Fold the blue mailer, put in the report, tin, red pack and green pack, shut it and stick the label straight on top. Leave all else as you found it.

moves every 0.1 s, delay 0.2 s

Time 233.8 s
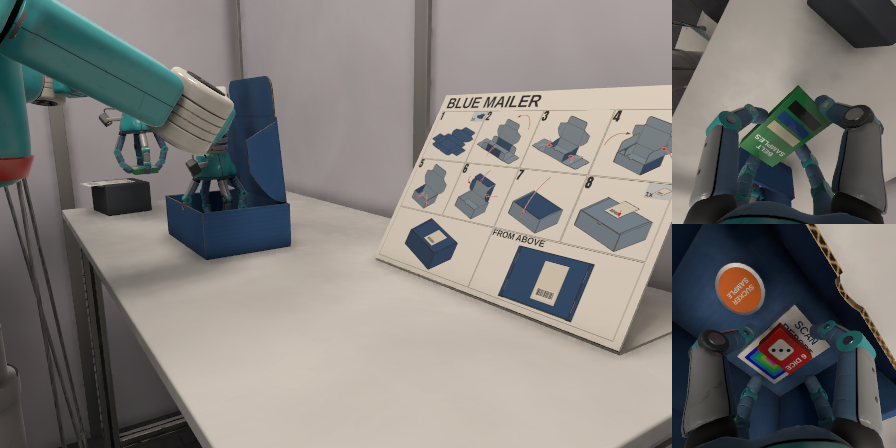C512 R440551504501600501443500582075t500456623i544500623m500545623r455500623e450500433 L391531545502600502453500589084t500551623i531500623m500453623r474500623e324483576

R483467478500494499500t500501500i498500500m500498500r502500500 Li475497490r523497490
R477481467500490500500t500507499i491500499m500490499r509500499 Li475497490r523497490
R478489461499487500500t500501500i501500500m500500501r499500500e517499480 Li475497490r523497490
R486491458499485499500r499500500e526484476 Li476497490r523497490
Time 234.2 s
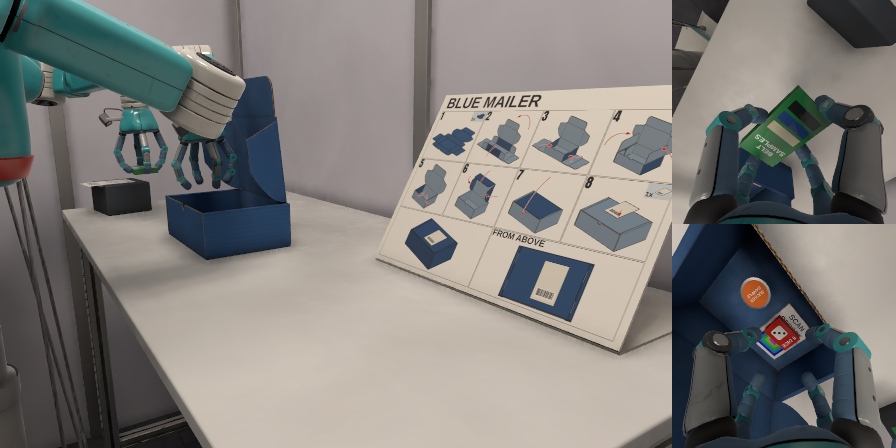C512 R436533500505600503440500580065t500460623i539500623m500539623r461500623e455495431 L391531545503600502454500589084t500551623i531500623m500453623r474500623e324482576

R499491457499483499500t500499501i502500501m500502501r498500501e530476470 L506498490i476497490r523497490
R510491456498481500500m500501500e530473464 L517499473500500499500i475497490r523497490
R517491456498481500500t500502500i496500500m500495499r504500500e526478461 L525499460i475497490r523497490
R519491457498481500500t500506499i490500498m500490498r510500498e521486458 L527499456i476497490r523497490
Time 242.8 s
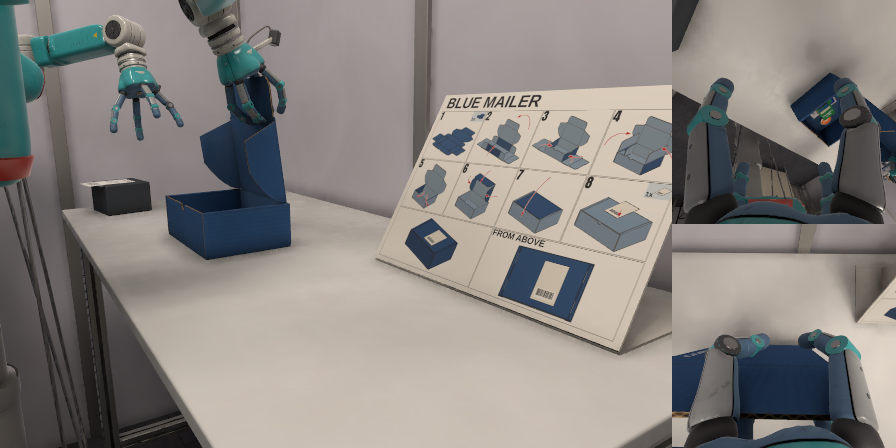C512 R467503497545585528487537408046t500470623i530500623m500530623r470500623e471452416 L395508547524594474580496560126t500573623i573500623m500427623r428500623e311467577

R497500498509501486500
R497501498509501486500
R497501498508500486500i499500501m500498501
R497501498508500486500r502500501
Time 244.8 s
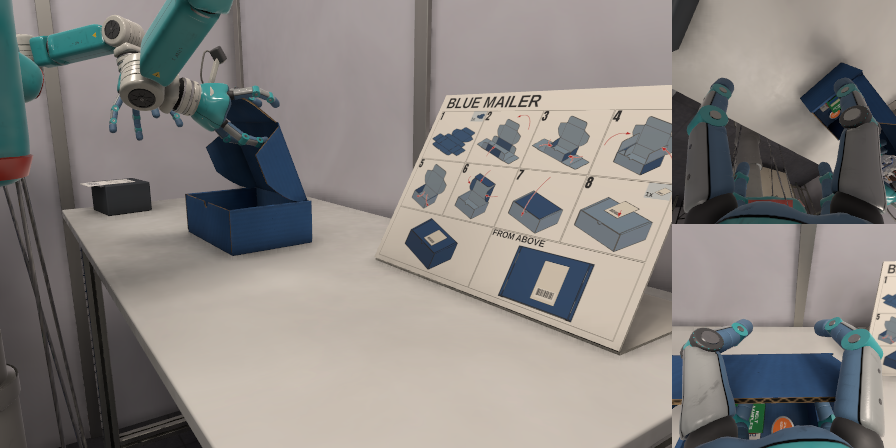C512 R465507496580532551519567428086t500447622i552500622m500546623r453500623e464448427 L394508547524594474580496560126t500573623i573500623m500427623r428500623e311467577

R500508499t500494500i507500500m500506500r494500500e495500507
R500507499t500489499i512500499m500512500r488500500e494498507
R500511499t500497500i503500501m500505500r495500500e495503507
R499516499t500491499i509500500m500511500r489500500
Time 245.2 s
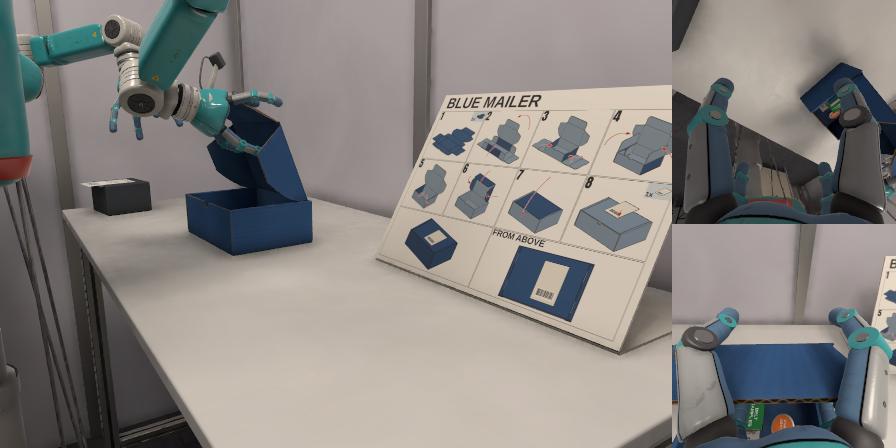C512 R464509496580532551519567429113t500433621i567500621m500559623r442500623e462446429 L394508547524594474580496560126t500573623i573500623m500427623r428500623e311466577

R499515498t500497501i506500500m500509500r491500500
hold
Rt500504502i499500501m500502500r498500500
R500501500t500504502i497500502
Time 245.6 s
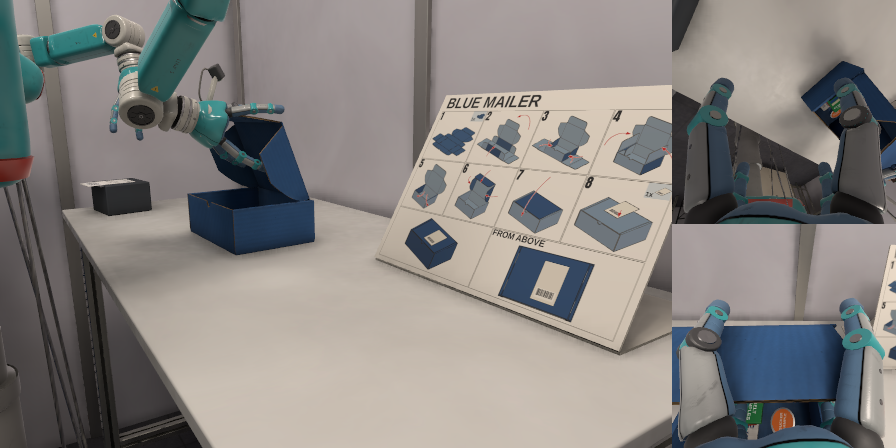C512 R463515495580532551519567428126t500423621i579500620m500571623r429500623e461448432 L394508547524594474580496560126t500573623i573500623m500427623r428500623e311467577

Rt500504502i496500502
R499495500497499503500t500503502i495500503
R497483499494498508500t500503501i495500502
R495475497492497513500i495500502
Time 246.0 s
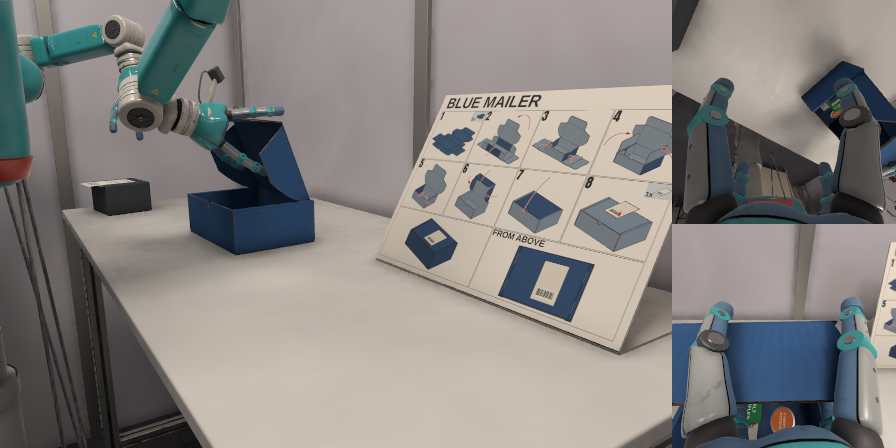C512 R463515495580532551519567428126t500427623i578500621m500573623r427500623e461449432 L394508547524594474580496560126t500573623i573500623m500427623r428500623e311467577

R493475496490498514500t500501500i496500501
R494476496490499514500t500498500i497500500
R496477497490500515500t500497499i500500499e502476480
R502478497490500515500e501476479 L505498501500502499500
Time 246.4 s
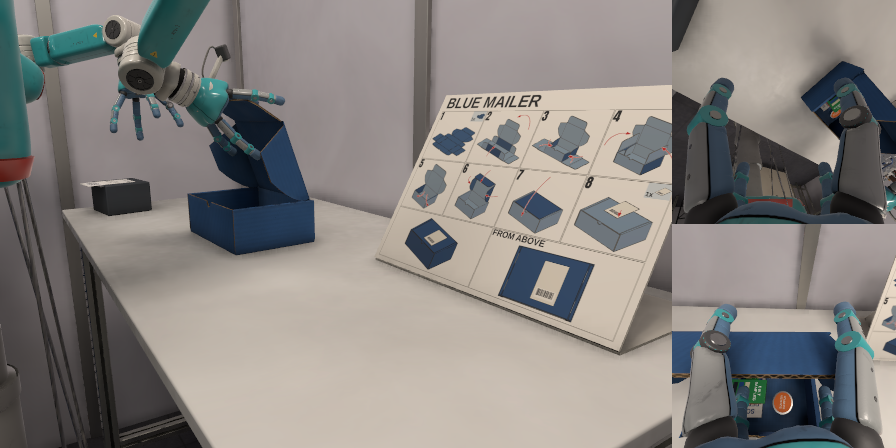C512 R462507494571550549511561421126t500430624i572500624m500573623r427500623e463438424 L395508547524594474580496560126t500573623i573500623m500427623r428500623e311467577

R508479497491500515500 L515496504499506495500
R511482494494499515500i501500500 L522495507499508493500
R513485488497497516500 L523495508499508493500
R513488483500496516500 L523495507499508493500
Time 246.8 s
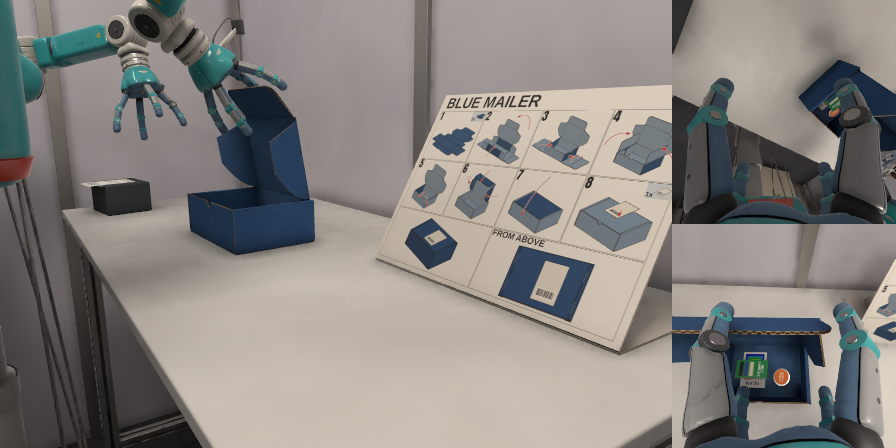C512 R462499493558571540498550413126t500427623i572500623m500573623r427500623e464429415 L397508548526593473582494557126t500573623i573500623m500427623r428500623e313468577

R513490480503496516500 L524494506499508492500
R513491478504495517500 L525494507498508491500
R514490477504495518500 L525494508498508491500
R517493480504496518500 L524494508499508492500
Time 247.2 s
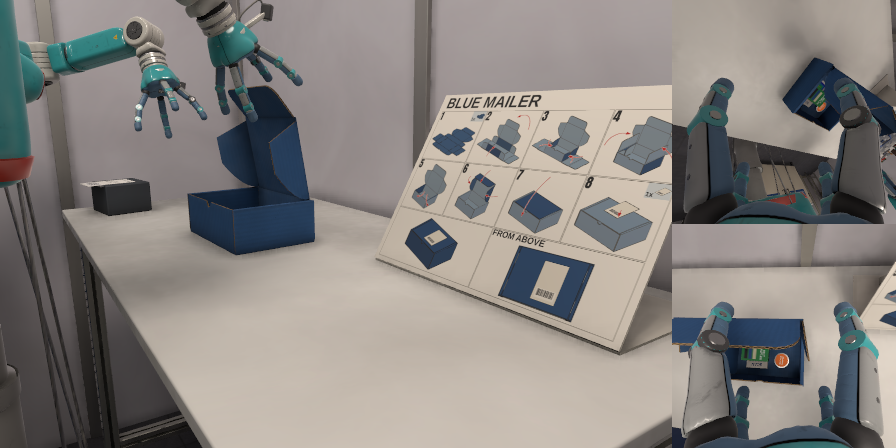C512 R467495486537583541491547412126t500427623i573500623m500573623r427500623e470429398 L408506551532589467587486547126t500573623i573500623m500427623r428500623e320472577

R522498485505497518500 L522494507499508493500
R526502490505499517500 L522495507499508493500
R529505494505500516500 L524495508499508492500
R530507495505499516500 L525495508498508492500
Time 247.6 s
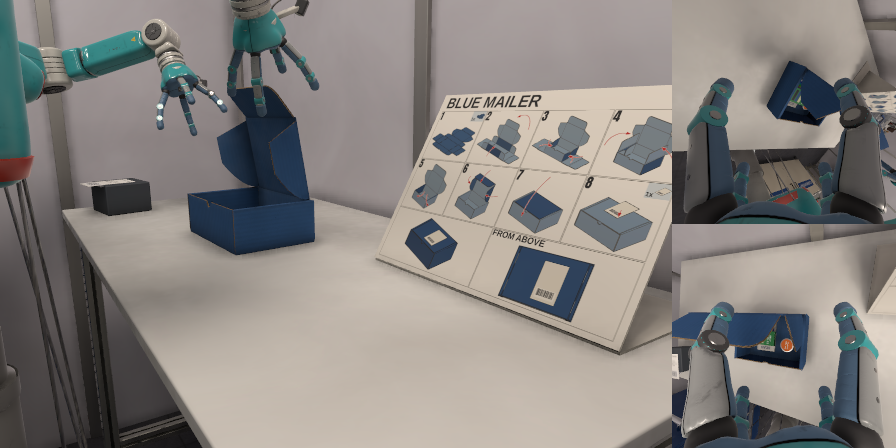C512 R476493478508587549481550415126t500427623i573500623m500573623r427500623e474437379 L420504555538583460590475535126t500573623i573500623m500427623r428500623e330476577

R531507495505499517500 L525494508498508492500
R531508495505500517500 L524494507499508492500
R530508496505500517500 L522494507499507492500
R530508496506500517500 L522495507499507492500
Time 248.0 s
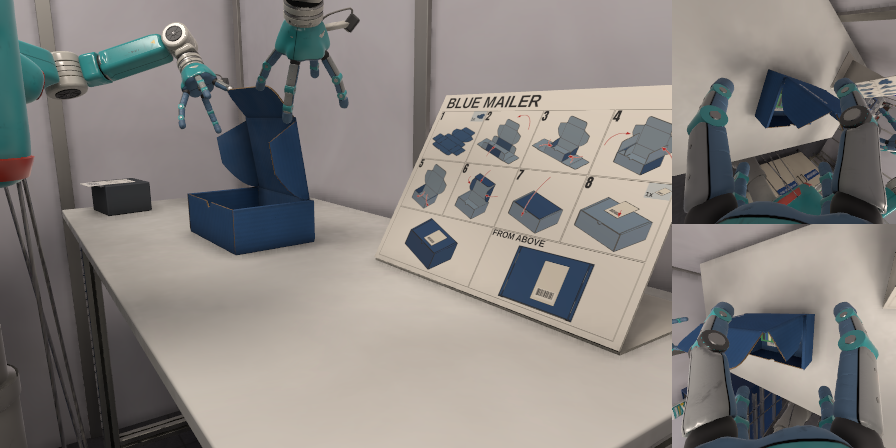C512 R489496476486582555469549419126t500427623i573500623m500573623r427500623e477448376 L431502559542577453591465524126t500573623i573500623m500427623r428500623e340478575

R530508496506500516500 L524494508499508492500
R523506496504500512500 L519495505499507494500
R510502498502500506500 L509497502
hold
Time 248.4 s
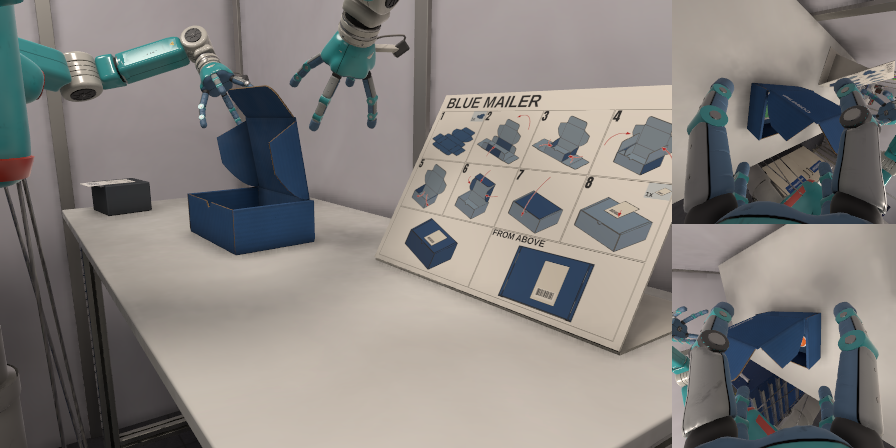C512 R500500474469573561458547422126t500427623i573500623m500573623r427500623e479457380 L440500562545572447589456516126t500573623i573500623m500427623r428500623e348479572

R498497499
hold
hold
hold
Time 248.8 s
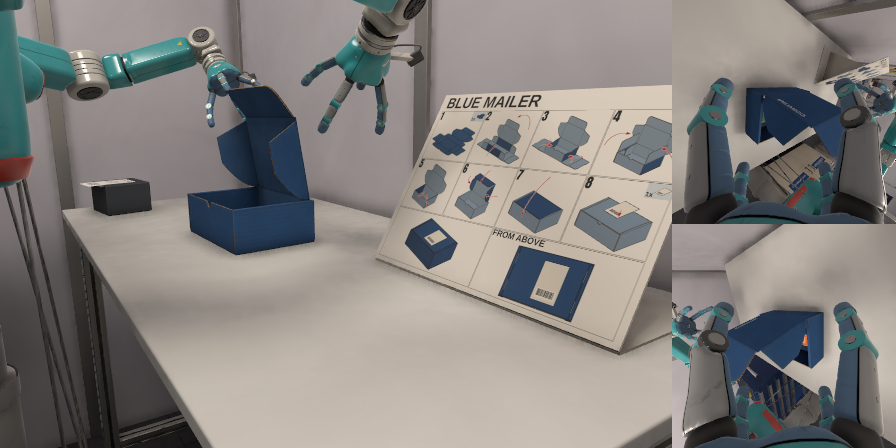C512 R503500474465570562455546423126t500427623i573500623m500573623r427500623e479459382 L443500562545571445588454513126t500573623i573500623m500427623r428500623e351479571

hold
R498498499
hold
hold
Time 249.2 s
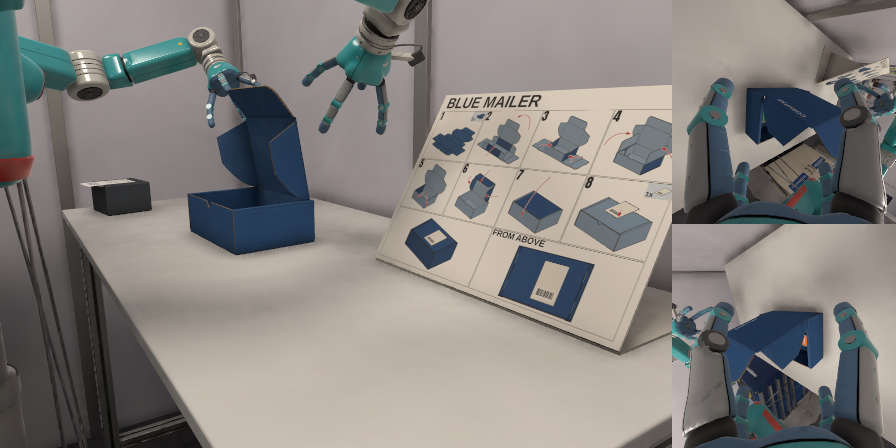C512 R503500474465570562455546423126t500427623i573500623m500573623r427500623e479459382 L443500562545571445588454513126t500573623i573500623m500427623r428500623e351479571

R494503515 L513504488
R488507530500501500500 L525508476500501500500
R483507533e499499523 L526507470
R479504528e499496517 L519503469
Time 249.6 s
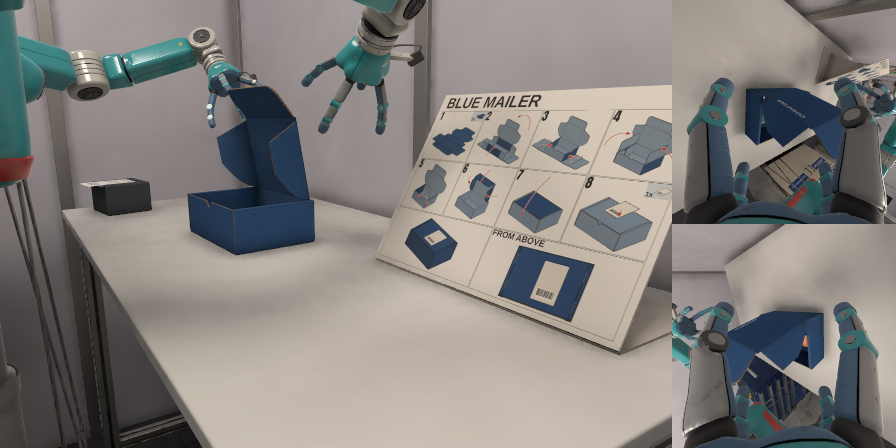C512 R502501476465570562455546423126t500427623i573500623m500573623r427500623e479460384 L445500560545571445588454514126t500573623i573500623m500427623r428500623e353479571

R475501525e499500514 L514501467
R475502523e499500515 L512501467
R479502520e499500513 L512501473
R483502517 L509502478
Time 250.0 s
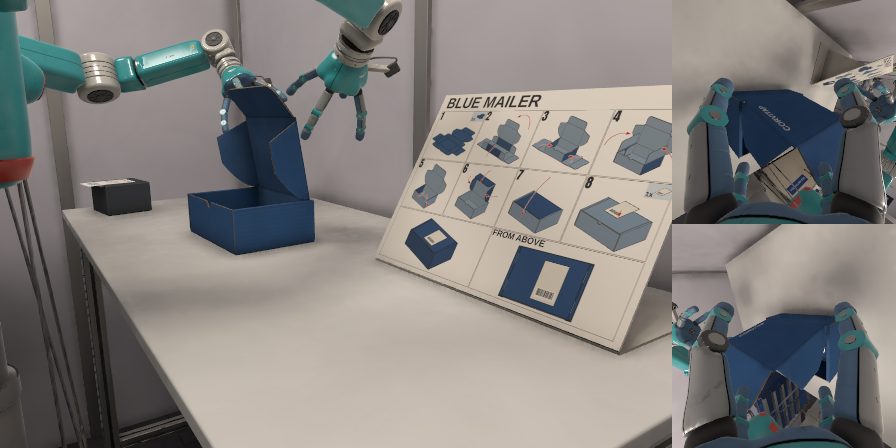C512 R494504489466570562455546423126t500427623i573500623m500573623r427500623e478460392 L454503547544571445588455513126t500573623i573500623m500427623r428500623e361481566

R485501514500500500500 L506502481
R485501510 L503502482500500499500
R486502502502500496500 L497502486502500496500
R487502495505500493500 L491502490505500493500
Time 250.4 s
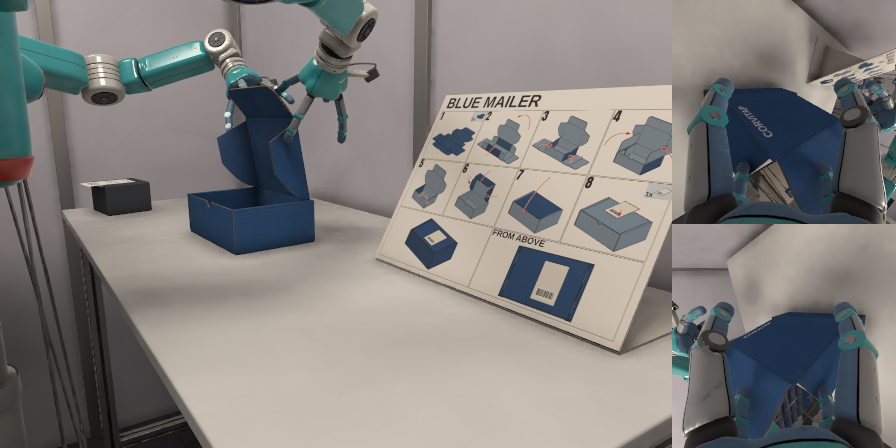C512 R486505497466570562455546423126t500427623i573500623m500573623r427500623e478460397 L459505537544571445588455513126t500573623i573500623m500427623r428500623e364482564

R487501492506500492500 L488501492506500491500m500501501
R487501491506500491500 L488501491506500491500r500500501
R488502491506500491500m500499501 L488502492506500491500
R488502491506501491500 L487502491506500490500m500502501
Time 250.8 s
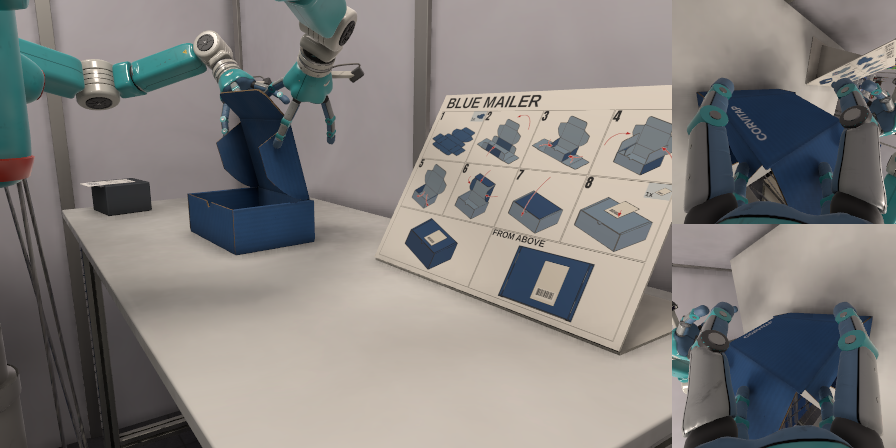C512 R481507497471569566459553426126t500427623i573500623m500573623r427500623e478458392 L456506532550570449584446509126t500573623i573500623m500426623r427500623e359485566

R487502491507501490500m500498501 L486502491506500490500
R486502491507500490500 L486503490506500490500
R486504491505500492500 L486505490505500492500m500502501
R486506491504500494500m500498500 L486506491504501494500m500502501
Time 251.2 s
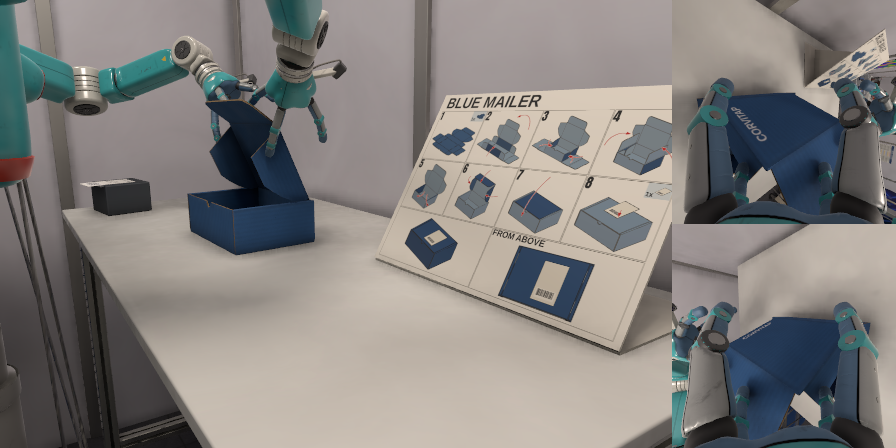C512 R476508493482566573467566432126t500427623i573500623m500574623r427500623e478455384 L451507529560566455575435504126t500573623i573500623m500426623r427500623e351488569

R486509491 L486509491m500502501
R485512490 L486512490501500499500
R486513491 L486513490
R487512492 L487513491m500501500
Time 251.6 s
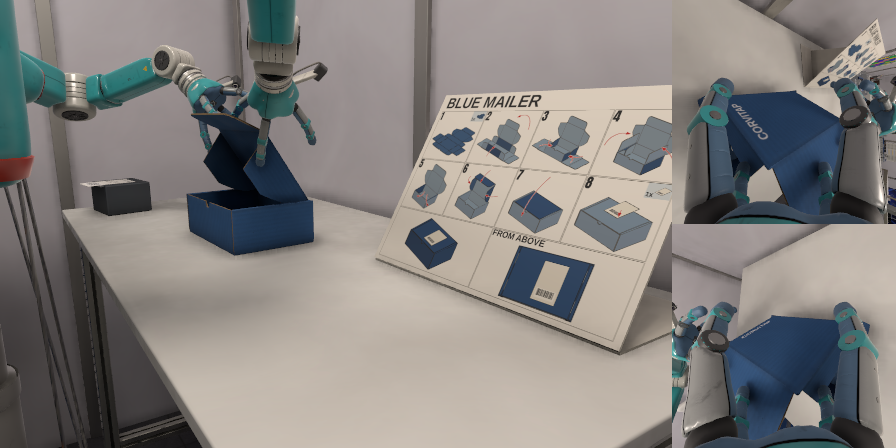C512 R470511490488563577474572436126t500427623i573500623m500571623r427500623e478450381 L446510525566563459569428500126t500573623i573500623m500428624r427500623e344491570

R489511493m500501500 L489512492
R491510494 L491510494
R495505496m500501500 L495505496
R498501498 Lm500499499
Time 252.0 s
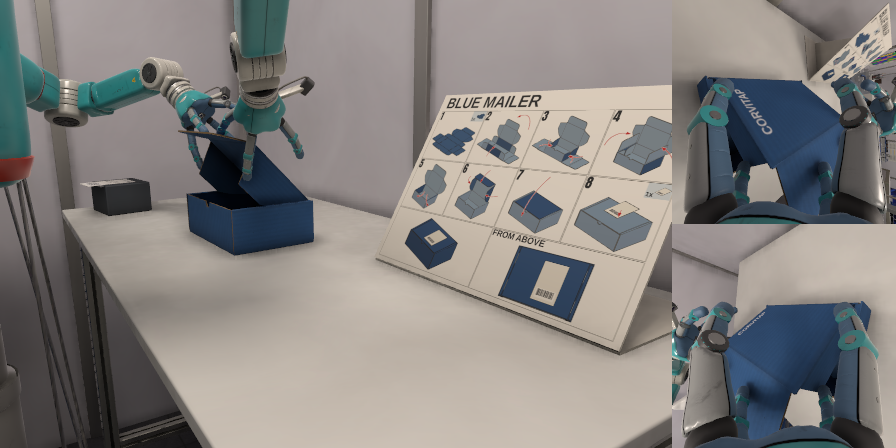C512 R465517486488563577474572436126t500427623i573500623m500572623r427500623e478450381 L440517522566563459569428500126t500573623i573500623m500429624r427500623e338495570

hold
Lr500500499
Lm500499500
hold
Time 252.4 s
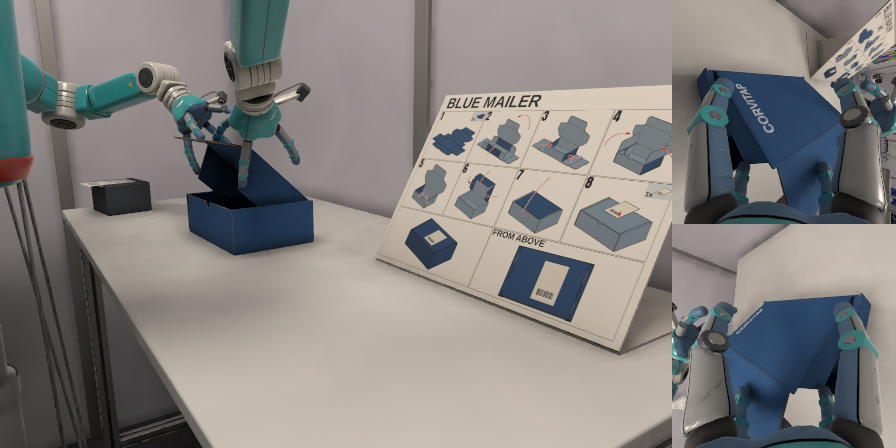C512 R464518485488563577474572436126t500427623i573500623m500573623r427500623e478451380 L439518521566563459569428500126t500573623i573500623m500428623r427500623e338496570

L498493507501500500500
L495483520503500502500
L502480527506500506500
L518485524509501509500
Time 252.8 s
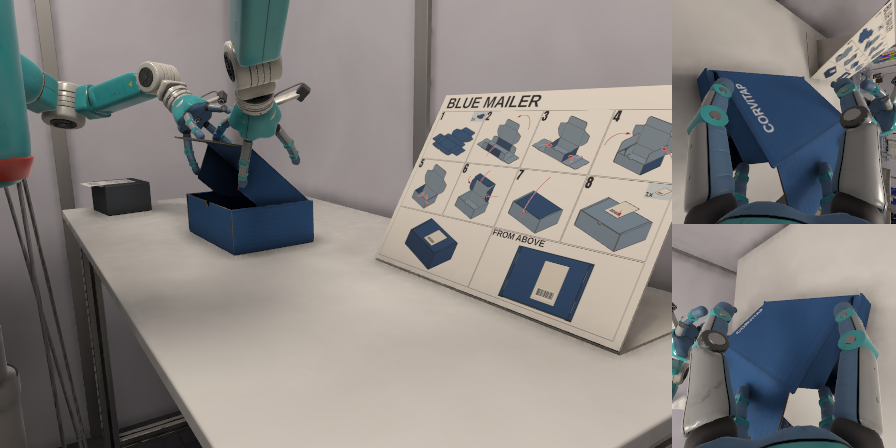C512 R464518485488563577474572436126t500427623i573500623m500573623r427500623e478451380 L439517522566564459569428499126t500573623i573500623m500426623r428500623e338495570

L530489518511501512500
L535491516512501513500
Rr501500500 L536494515513501512500
L538500512512500511500
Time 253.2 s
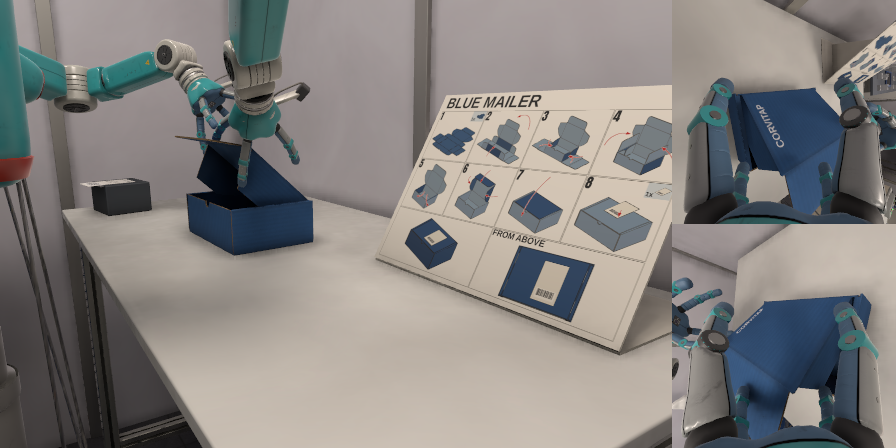C512 R464518486488563577473572436126t500427623i573500623m500573623r427500623e478451380 L446511533556576467578438491126t500573623i573500623m500427623r427500623e347485571

R499498497 L540509505510499509500
R500497493499502500500 L542521497509499507500
R500496490498504499500 L541529491507498505500
R500495488497504499500 L539531487506498503500
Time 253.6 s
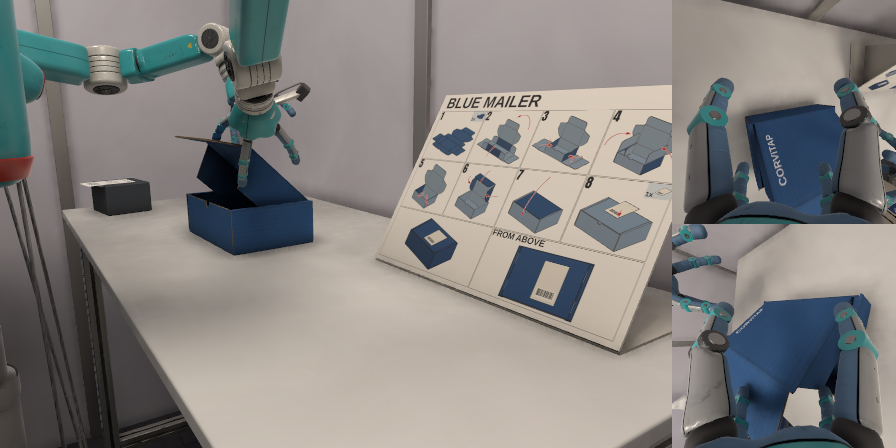C512 R464518485488563577473572436126t500427623i573500623m500573623r427500623e478451380 L462512538542589480587454481126t500573623i573500623m500427623r427500623e369476562

R500494486497505499500 L534531483505498502500
R500494486497505498500 L528532477504498501500
R499497488498505498500 L521537475503499501500
R499500491499503499500 L515543477502499500500
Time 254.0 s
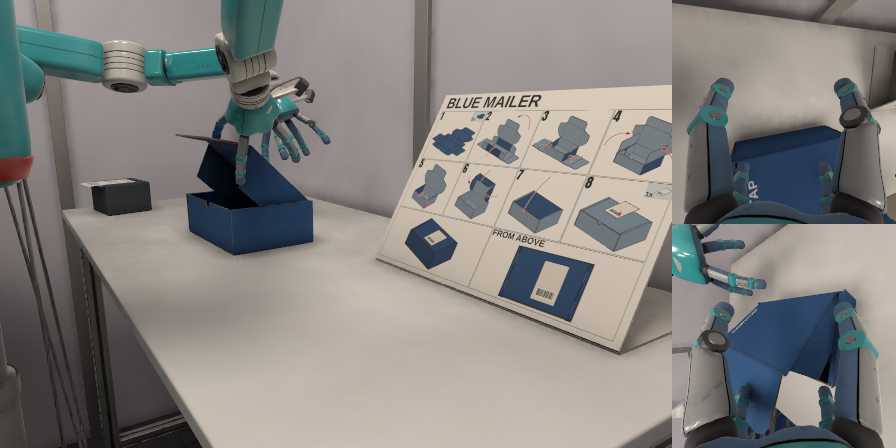C512 R465517480493566575470570435126t500427623i573500623m500573623r427500623e478452375 L479526533536593489590462479126t500573623i573500623m500427623r427500623e387476544

R499501494499502500500 L506539483
L498524490
L495509496
L496502498
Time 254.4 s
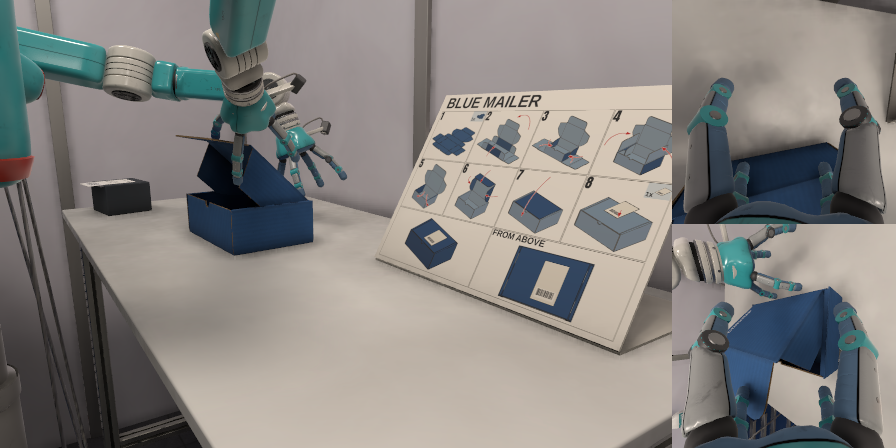C512 R465517476498568573467569435126t500427623i573500623m500573623r427500623e477453371 L485543523535593492591464479126t500573623i573500623m500427623r427500623e395482527

hold
Rr502500501 Lr499500501
hold
hold
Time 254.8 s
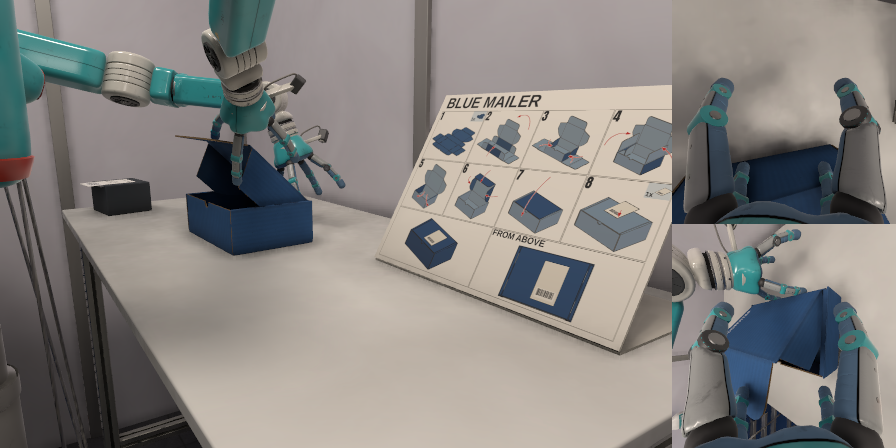C512 R465517476498568573467569435126t500427623i573500623m500573623r426500623e477453371 L484546523535593492591464479126t500573623i573500623m500427623r428500623e393484528

R498501500
R498504499
R498507499
R498508499r503500501e501505502 Lr500500499
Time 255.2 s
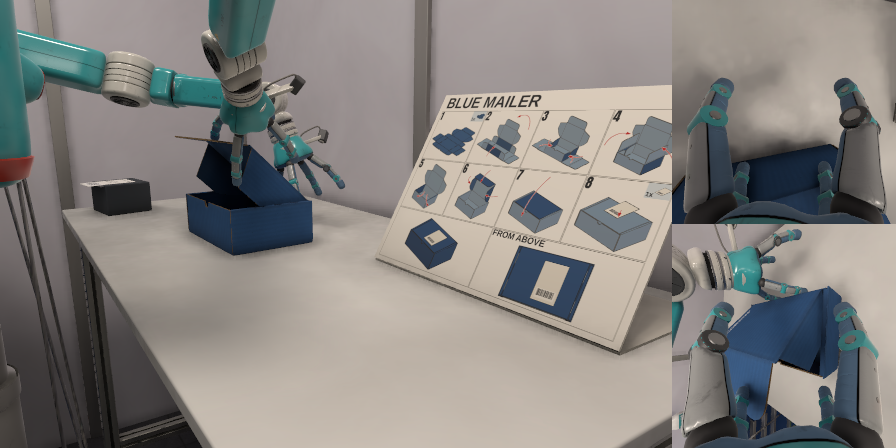C512 R464517476498568573467569435126t500427623i573500623m500573623r427500623e477454371 L484546522535593492591464479126t500573623i573500623m500427623r427500624e393484528

R498511499
R499514500r504500502
R501516500
R502514501
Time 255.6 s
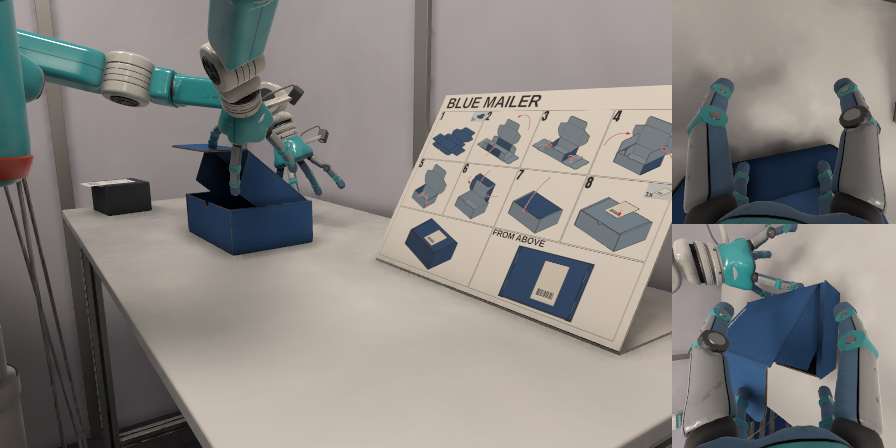C512 R464522476498568573467569435126t500427623i573500623m500573623r425500622e478456371 L484546522535593492591464479126t500573623i573500623m500427623r429500624e393484528

R501509501r507500503 Lr497500498
Rr508500503
Rr509500504
Rr510500504 Lr495500498
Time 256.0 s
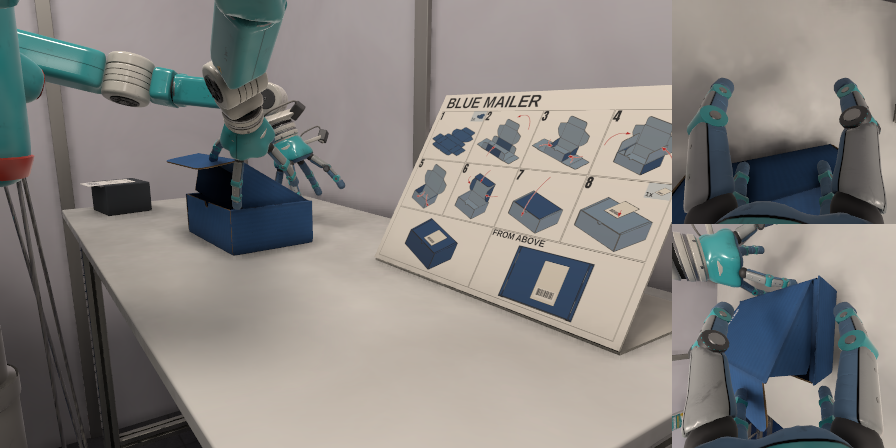C512 R464527476498568573467569435126t500427623i573500623m500573623r424500622e478461372 L484546523535593492591464479126t500573623i573500623m500427623r430500623e393484528

R499499499r510500504
R495494496r511500504
R490489492 Lr495500498
R487489490 Lr495500499
R486492491r504500501
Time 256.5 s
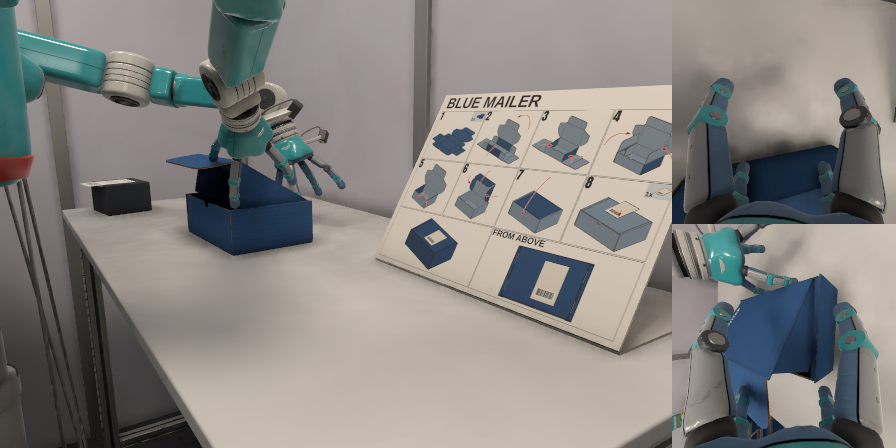C512 R462525475498568573467569435126t500427623i573500623m500573623r431500625e478461370 L484546522535593492591464479126t500573623i573500623m500427623r427500622e393484528

R487498492r501500500e499501495 Lr499500500
R488503493r499500499
R492508495r497500499 Lr502500501
R496510497r495500499 L499498500r503500501
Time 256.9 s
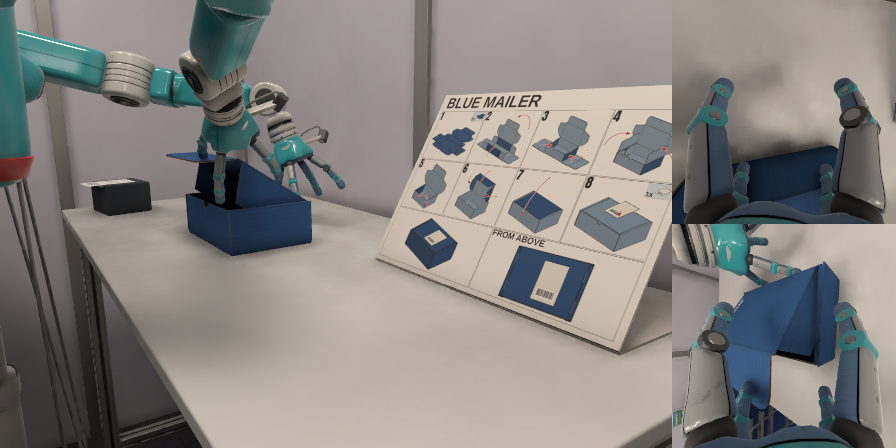C512 R457524472499568573467569435126t500427623i573500623m500573623r434500625e477462367 L484546522535593492591464479126t500573623i573500623m500427623r424500622e393484528

R498511499r495500498
R499510499r496500498
R499510500r497500499
R500510500r498500499
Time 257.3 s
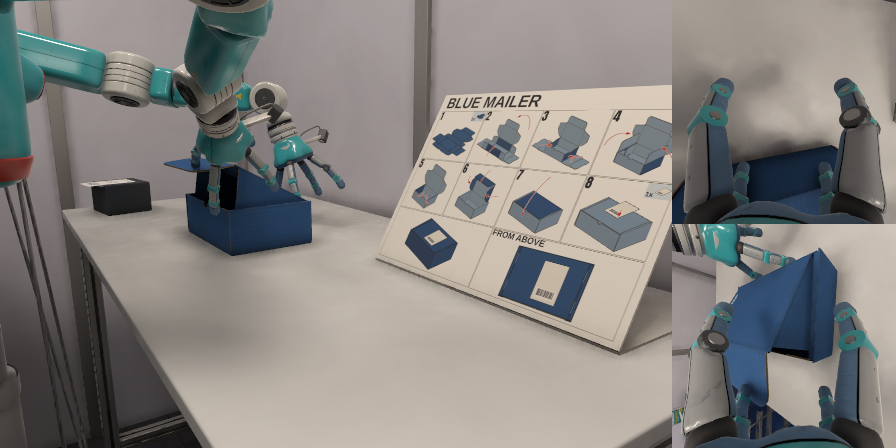C512 R456528471498568573467569435126t500427623i573500623m500573623r429500624e477465367 L484546522535593492591464479126t500573623i573500623m500427623r427500623e393484529

R501509501r499500500
R502506502
R502506502r502500501
R503506502
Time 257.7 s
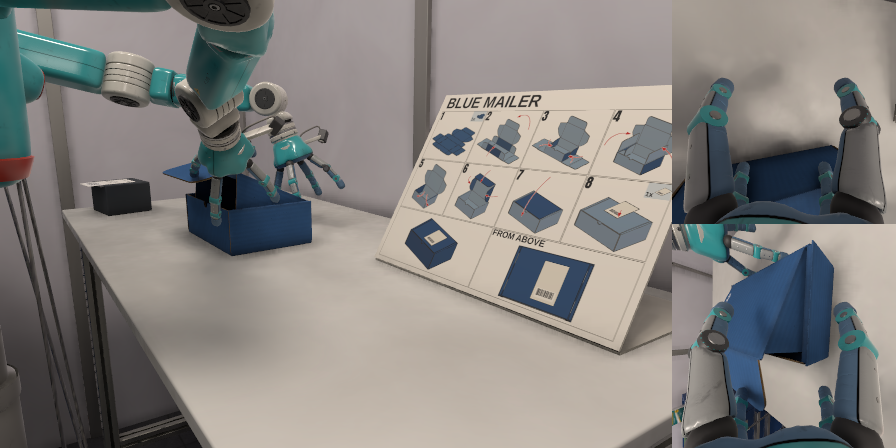C512 R456533471498568573467569435126t500427623i573500623m500573623r424500622e477469367 L484546522535593492591464479126t500573623i573500623m500427623r427500623e393484529

R505506503r505500502
R505504503
R503502502r507500503
Rr508500503
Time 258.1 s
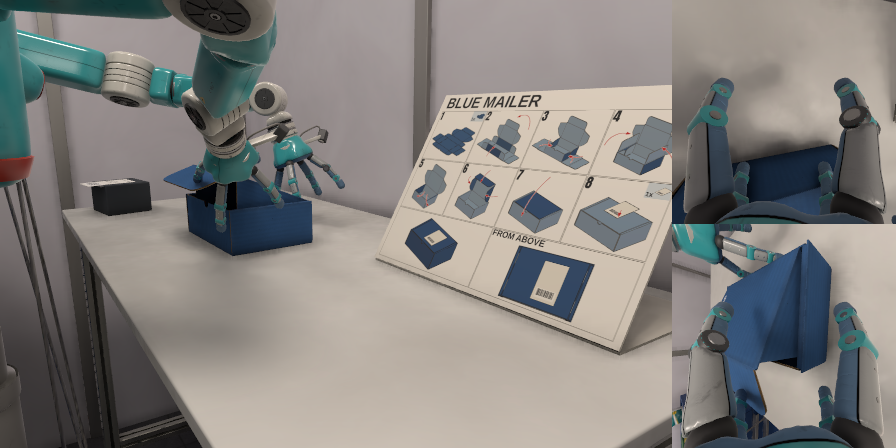C512 R458536472498568573467569435126t500427623i573500623m500573623r423500621e477471369 L484546523535593492591464479126t500573623i573500623m500427623r427500623e393484529

Rr509500504
Rr509500504
R500499500499500500500r509500504
R497499499494499502500r509500504e503483513
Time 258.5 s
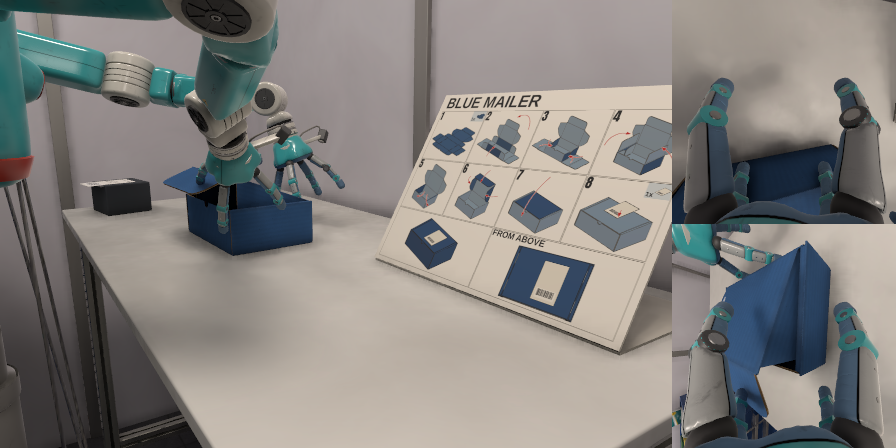C512 R458536473498568573467569435126t500427623i573500623m500573623r424500622e477471369 L484546523535593492591464479126t500573623i573500623m500427623r428500623e393484529

R494498498489498504500r509500504
R492497497487498504500r508500503
R492498496486497505500
R491498496486497505500r504500501
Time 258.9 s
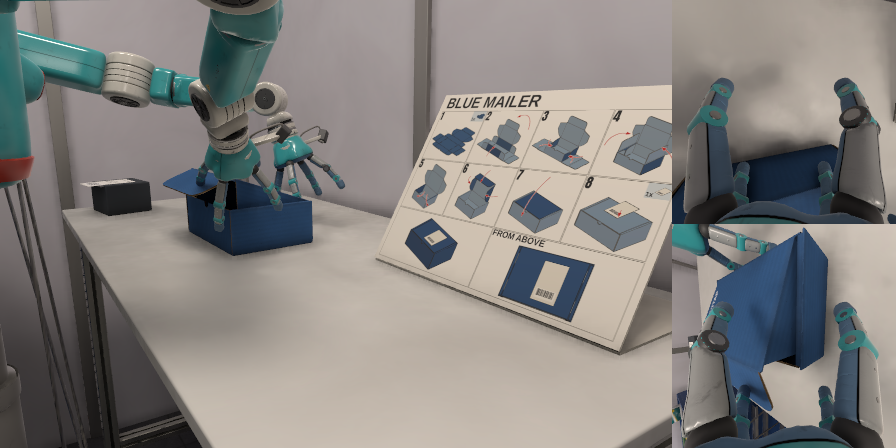C512 R457536472493575566466560428126t500427623i573500623m500573623r430500625e478465373 L484546523535593492591464479126t500573623i573500623m500427623r428500623e393484529

R491497497486497505500r501500500
R491497497486497506500r500500499
R491497496487497504500r498500499e497484521
R489497493493498497500r497500499
